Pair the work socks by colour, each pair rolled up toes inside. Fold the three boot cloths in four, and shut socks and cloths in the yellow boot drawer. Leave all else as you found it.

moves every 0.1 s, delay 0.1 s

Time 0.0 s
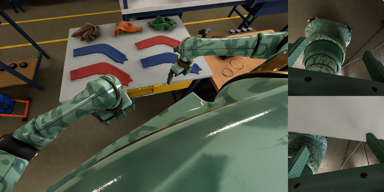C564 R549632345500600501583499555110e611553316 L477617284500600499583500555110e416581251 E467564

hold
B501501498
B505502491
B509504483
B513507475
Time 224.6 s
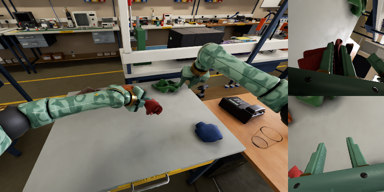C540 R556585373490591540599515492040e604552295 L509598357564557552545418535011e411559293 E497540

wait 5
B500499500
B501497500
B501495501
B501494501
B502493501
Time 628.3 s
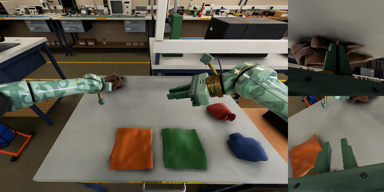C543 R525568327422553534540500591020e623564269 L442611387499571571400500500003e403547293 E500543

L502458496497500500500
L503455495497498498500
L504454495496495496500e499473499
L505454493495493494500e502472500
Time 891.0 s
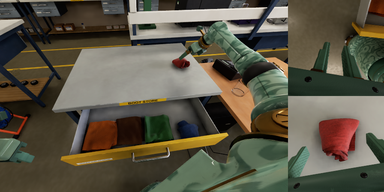C549 R571592420470582548584499554110e597556323 L404603270500600500600500503024e376551203 E469549

hold
R499502499500502501500
R500505500500505501500
R501508500500508500500
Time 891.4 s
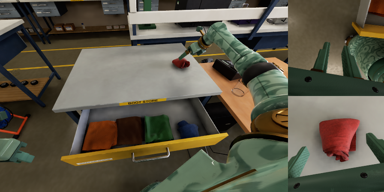C549 R571592420470582549585500552110e598556322 L404603270500600500600500503024e376551203 E469549

R500510500500509500500
R500512500500510500500
R500513501500510501500
R499514502500506501500
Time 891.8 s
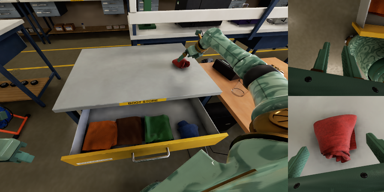C549 R571598421478582553593501538110e599558321 L404603270500600500600500503024e376551203 E469549

R498516504500503500500
R496517507
R496516510500500500500
R496515511
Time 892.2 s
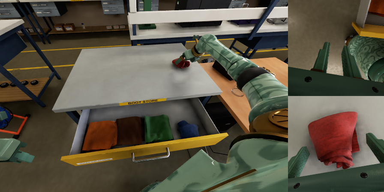C549 R570605424479582553594501535110e593561323 L404603270500600500600500503024e376551203 E469549

R496514511
R497511509
R498507506
R499503503
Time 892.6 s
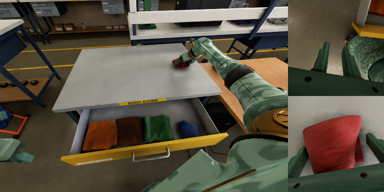C549 R568611428479582553593501536110e586563326 L404603270500600500600500503024e376551203 E469549

hold
hold
hold
R501499499500500500460
R501499499500500500460
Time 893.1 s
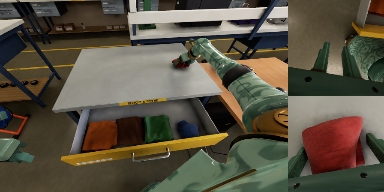C549 R568611428479582553593501535110e586563327 L404603270500600500600500503024e376551203 E469549

R500499500500500500460
R500500500500500500490
R500500500500500500490
R500500499500500500490
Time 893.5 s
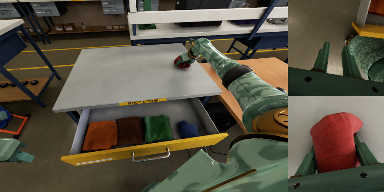C549 R568611428479582553593501535053e586563327 L404603270500600500600500503024e376551203 E469549

R500500499500500500497
hold
hold
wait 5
R500499500500500500490
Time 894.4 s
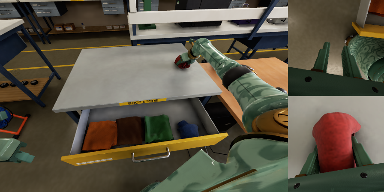C549 R568611428479582553593501535050e586563327 L404603270500600500600500503024e376551203 E469549

R500499500500500500490
R500500500500500500490
R501500500500500500490
R501500500500500500490
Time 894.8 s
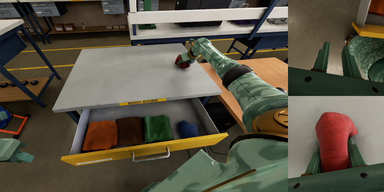C549 R568611428479582553593501535032e586563327 L404603270500600500600500503024e376551203 E469549

R500500500500500500490
hold
hold
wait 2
R500500499500500500496
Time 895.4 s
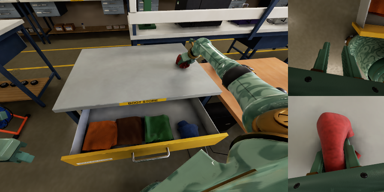C549 R568611428479582553593501535025e585563327 L404603270500600500600500503024e376551203 E469549

R500500499500500500508
hold
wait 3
R501500500500500500490
hold
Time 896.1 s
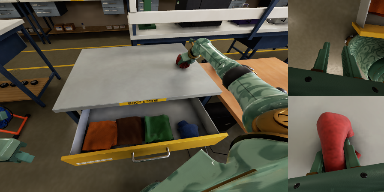C549 R568611428479582553594501535026e586563327 L404603270500600500600500503024e376551203 E469549

hold
hold
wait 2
R500496499500500500506
R500490498
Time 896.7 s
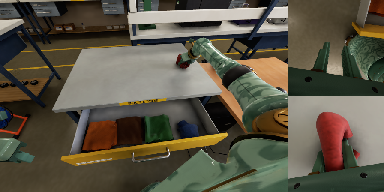C549 R568611428479582553594501535021e586563327 L404603270500600500600500503024e376551203 E469549

R500485496500500499500
R500481494
R501480492
R500481491
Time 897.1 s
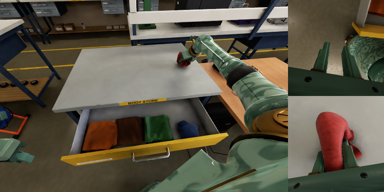C549 R569604426480582553594500535021e591561325 L404603270500600500600500503024e376551203 E469549

R500482490
R500482488
R499483485
R499485484
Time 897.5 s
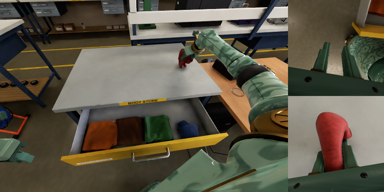C549 R569597422480582554594500535021e596559323 L404603270500600500600500503024e376551203 E469549

R499487484
R499489484
R499491486
R499494490
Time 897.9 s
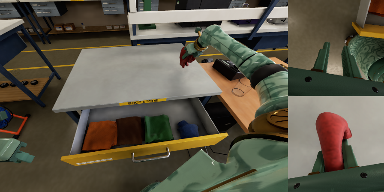C549 R568591416480582554594500535021e603555318 L404603270500600500600500503024e376551203 E469549

R500497494
R500499498
hold
hold
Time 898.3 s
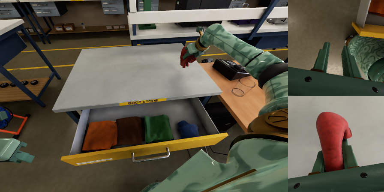C549 R568590413480582553594500535021e606553317 L404603270500600500600500503024e376551203 E469549

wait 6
R501498491
R502497482499501500500
R504497474498502499500
R504497468497502499500
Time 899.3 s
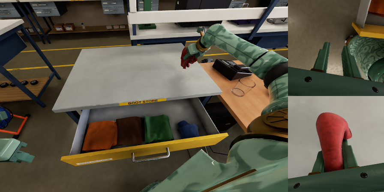C549 R568589408481582553594500534021e611549313 L404603270500600500600500503024e376551203 E469549

R504498464496502499500
R504498464496502500500
R504498464496503500500
R504499464496503499500
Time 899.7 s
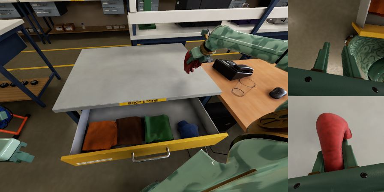C549 R570589395484584551595499531021e618537306 L404603270500600500600500503024e376551203 E469549

R504500464496502499500e507467482
R504500464496502500500
R504499464496503500500
R504500464496503499500
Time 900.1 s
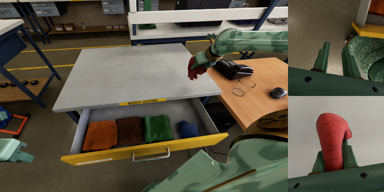C549 R572588378487587547596500527021e621518296 L404603270500600500600500503024e376551203 E469549

R503501464495503499500
R503502464494503499500
R503503464495503499500
R502504464495503499500
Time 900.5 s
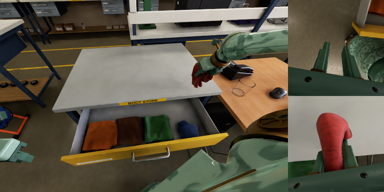C549 R573589365490590542597500523021e622510291 L404603270500600500600500503024e376551203 E469549

R502506465495503499500
R502508466494504500500e501491488
R502513469494504499500
R502519473494504499500
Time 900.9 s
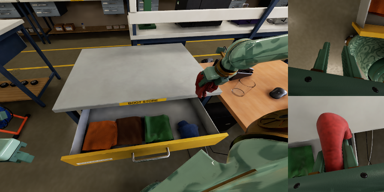C549 R574593348494593535598500518021e621504285 L404603270500600500600500503024e376551203 E469549

R501526483
R500531491
R500533496
R500532498
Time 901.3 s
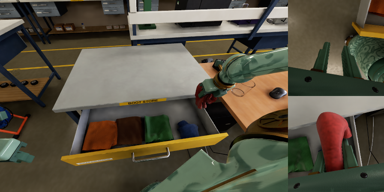C549 R574605341495595531599500515021e622510289 L404603270500600500600500503024e376551203 E469549

R500526498
R500517499
R500508499
hold
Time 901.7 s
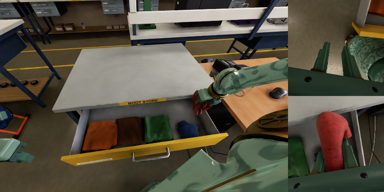C549 R574614341495595531599500515021e622515293 L404603270500600500600500503024e376551203 E469549

hold
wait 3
R501499500
hold
hold
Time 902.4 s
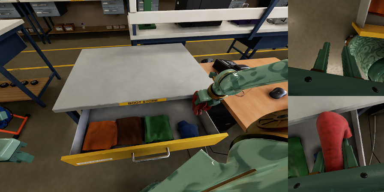C549 R574615341495595532599500515021e623515293 L404603270500600500600500503024e376551203 E469549

hold
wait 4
R500504500
R500508500
R501512499
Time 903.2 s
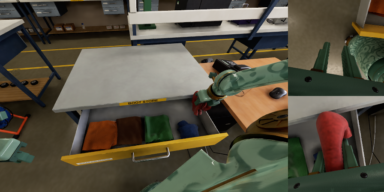C549 R574617341495595531599500515021e623517294 L404603270500600500600500503024e376551203 E469549

R501514499
R500516499501500500500
R500516499
R499516499501500500500
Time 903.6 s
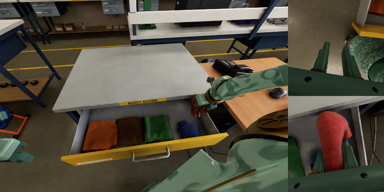C549 R574623341495595532599500515021e623521296 L404603270500600500600500503024e376551203 E469549

R499516499
R498516500502500500500
R495515500
R492513501502501500500
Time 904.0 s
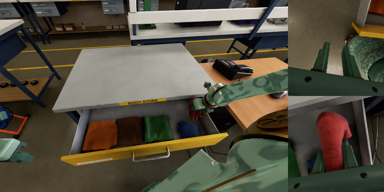C549 R574630341495594534599500515021e622527298 L404603270500600500600500503024e376551203 E469549

R490512501502501500500
R489511502503500500500
R488511502503500500500
R487510503503500501500
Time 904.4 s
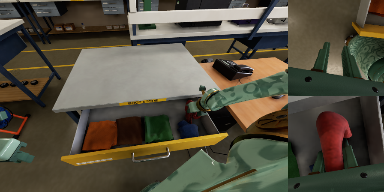C549 R569636342495593537599499515021e621534301 L404603270500600500600500503024e376551203 E469549

R487509504
R487508504502500500500
R486508504503500500500
R486508504503500500500
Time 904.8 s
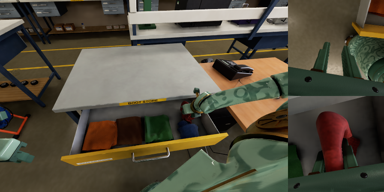C549 R562640344494591541599499515021e618544305 L404603270500600500600500503024e376551203 E469549

R486508504502500501500
R486507504502500501500
R486506503502500500500
R489505503502500500500
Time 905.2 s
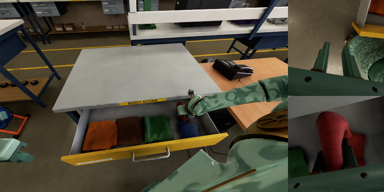C549 R557644345494590543599500515021e616549307 L404603270500600500600500503024e376551203 E469549

R493503502
R496501500
hold
hold
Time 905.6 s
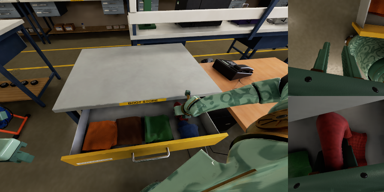C549 R554645346494589544599500515021e615553308 L404603270500600500600500503024e376551203 E469549

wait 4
R501500499
hold
hold
hold
R501500500500500500531
R503500501
R506501501501500500500
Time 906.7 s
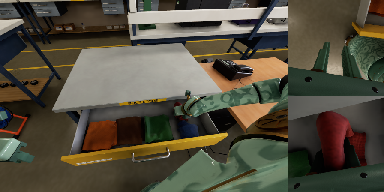C549 R555645346493589544599500515052e615553308 L404603270500600500600500503024e376551203 E469549

R507501501
R506500501
R504500501
hold
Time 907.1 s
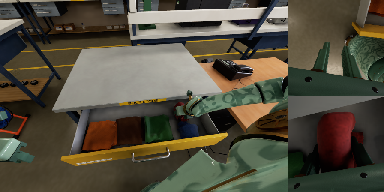C549 R557646346493589545599500515052e616551307 L404603270500600500600500503024e376551203 E469549

hold
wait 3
R502499500500500501540
R504499500500500501540
R507499501500501500537
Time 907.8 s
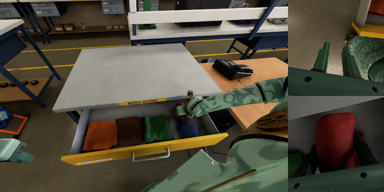C549 R558645347493589545599500515092e616551307 L404603270500600500600500503024e376551203 E469549

R508499501
R506499500
R504499500
hold
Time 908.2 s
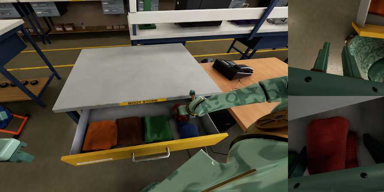C549 R560645347493589545599500514100e617549306 L404603270500600500600500503024e376551203 E469549

R501500500
hold
hold
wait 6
R501495497500500500506
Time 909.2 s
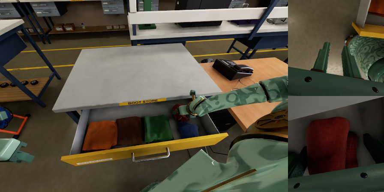C549 R561645347493589545599500514100e617549306 L404603270500600500600500503024e376551203 E469549

R501489494
R502484491500499500500
R501480490
R502478490499500500500
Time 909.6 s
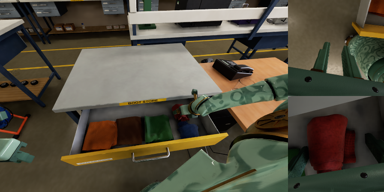C549 R561639344493589545599500515106e619543305 L404603270500600500600500503024e376551203 E469549

R502478491497500500500
R501478492495499499500
R501478493494500499500
R501478494493500499500
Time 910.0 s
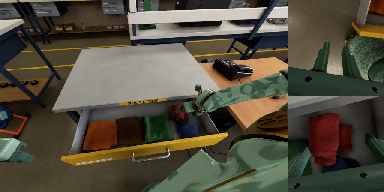C549 R562629340494592539599500515106e621535302 L404604270500600500600500503024e376551203 E469549

R501477495493500499500
R501477495494500499500
R500477496495500500500e504487491
R500477497495500500500
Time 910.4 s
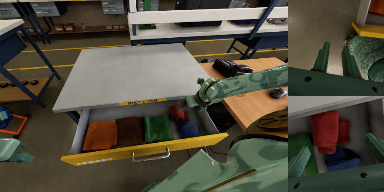C549 R562620338495595531599500516106e622529300 L404603270500600500600500503024e376551203 E469549

R501477497495500499500
R501477497495500499500
R501477498495500499500
R500482499496500499500
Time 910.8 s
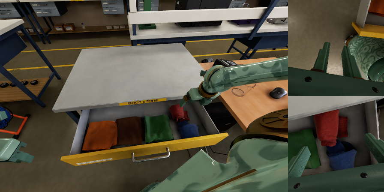C549 R562610337496597524599501516106e623523296 L404603270500600500600500503024e376551203 E469549

R500488499497500500500
R500494500
hold
hold
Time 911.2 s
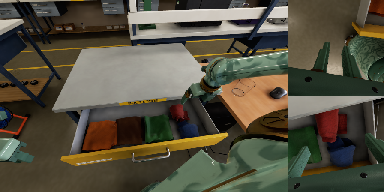C549 R562606337496598521599501516106e623521295 L404603270500600500600500503024e376551203 E469549

hold
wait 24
B496503492
B490508477
B484514461
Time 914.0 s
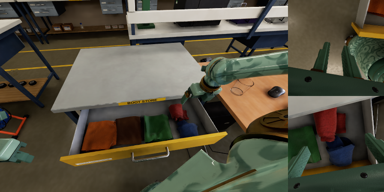C549 R563606336496598520599501516106e622521296 L404603269500600500600500503024e376551202 E469549

R501498498 B480519448
B476523439
B474525433
B473525433
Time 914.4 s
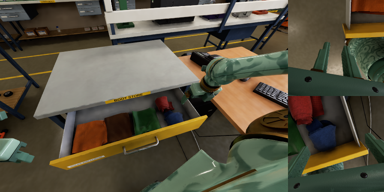C549 R563606336496598521599501516106e623521295 L404603270500600500600500503024e376551203 E469549

B474523436
B478520444
B483516456
B488510472
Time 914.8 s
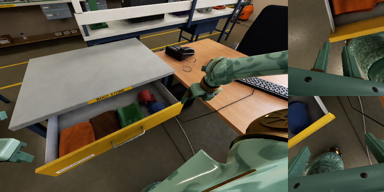C549 R562606337496598521599501516106e623521295 L404603270500600500600500503024e376551203 E469549

B495504488
hold
hold
hold
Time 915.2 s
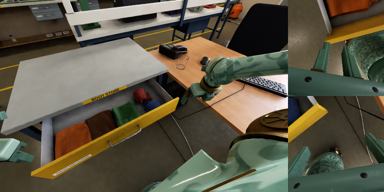C549 R563606336496598521599501516106e623521295 L404603270500600500600500503024e376551203 E469549

hold
hold
hold
E508499
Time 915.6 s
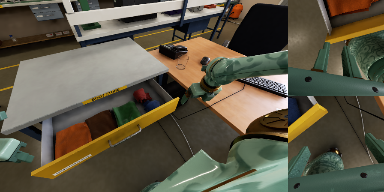C549 R563606336496598521599501516106e623521295 L404603270500600500600500503024e376551203 E469549

E532497
E564494
E591492
E602491
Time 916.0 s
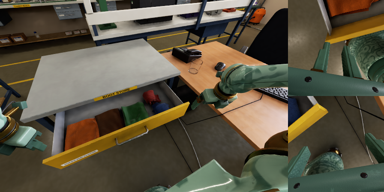C548 R579606325499598521600501500106e632521275 L411604285500600500599500487024e373552223 E478548

E591492
E562494
hold
hold
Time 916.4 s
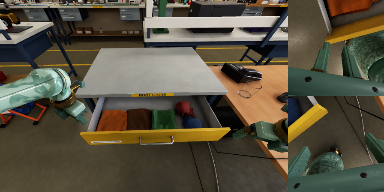C546 R607607292507598520593501464106e639522225 L436604313500600500588500453024e379552269 E498546

hold
hold
hold
hold
R492499502500499500460
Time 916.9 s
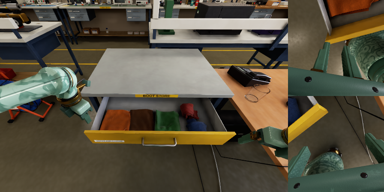C546 R609607289507598520592501462106e639522222 L438604314500600500587500451024e380552272 E500546

R482499504500497500460
R472500506499496501460
R466501507499496501460
R464501507499495501460
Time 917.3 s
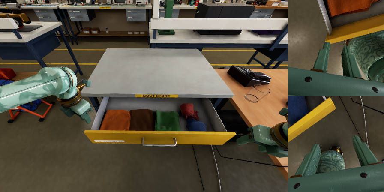C546 R600607291506598519594501466046e640527226 L438604314500600500587500451024e380552272 E500546

R463500507500494501476
R463501507500495501500
R463501507499495500500
R463501507499495500500
